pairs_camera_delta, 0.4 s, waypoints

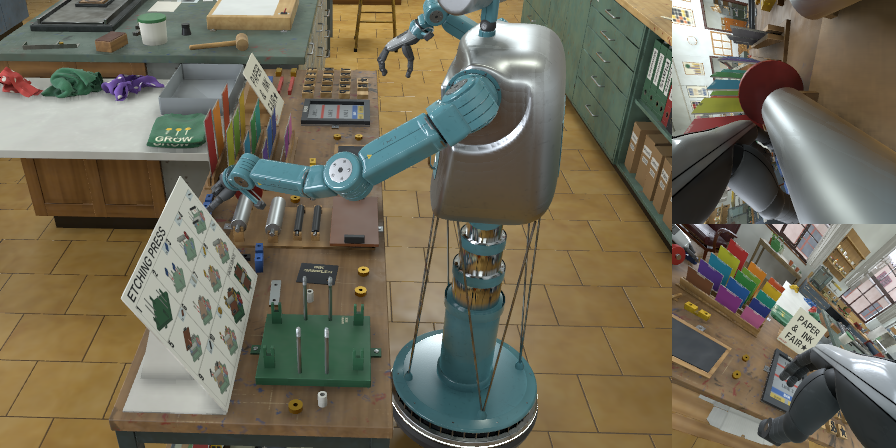R 190 -476 2151, 0 85 53, -96 -16 25, 60, tips 15 10 124, 21 84 125, 4 85 125. L -338 -57 1839, -70 60 39, -2 53 -85, 47, tips 15 -4 125, 15 -89 125, 6 -44 67. Base. Camera 949, 0 -85 -53

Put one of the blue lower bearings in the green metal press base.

R: position x=+0 y=+0 z=+0 grip=+1 thumb thumb_x=+0 thumb_y=+0 thumb_z=+0 index index_x=+0 index_y=+0 index_z=+0 middle middle_x=+0 middle_y=+0 middle_z=+0 | L: position x=+2 y=-23 z=-21 rotation rx=+0.0 ry=-0.4 rz=-0.3 grip=-15 thumb thumb_x=+2 thumb_y=-31 thumb_z=-3 index index_x=+2 index_y=+30 index_z=-3 middle middle_x=+0 middle_y=+0 middle_z=-4
